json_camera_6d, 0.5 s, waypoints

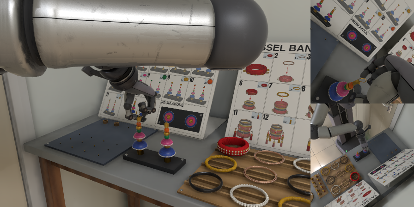R -38 38 689, -1 94 35, 75 -22 62, 8, tips 15 25 91, 15 54 92, 6 37 60, -8 34 53. Base. Camera 1143, -3 -96 -29
{"arm": {"position": [-0.038, 0.038, 0.689], "rotation": [-0.659, -0.268, 0.703, 0.752, -0.218, 0.622], "gripper": 0.008, "thumb": [0.015, 0.025, 0.091], "index": [0.015, 0.054, 0.092], "middle": [0.006, 0.037, 0.060], "ring": [-0.008, 0.034, 0.053]}, "base": [0.000, 0.000, 0.000]}

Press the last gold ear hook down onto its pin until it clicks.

{"arm": {"position": [-0.039, 0.033, 0.688], "rotation": [-0.670, -0.228, 0.706, 0.742, -0.219, 0.634], "gripper": 0.008, "thumb": [0.015, 0.025, 0.091], "index": [0.014, 0.054, 0.092], "middle": [0.006, 0.037, 0.062], "ring": [-0.008, 0.034, 0.055]}, "base": [0.000, 0.000, 0.000]}
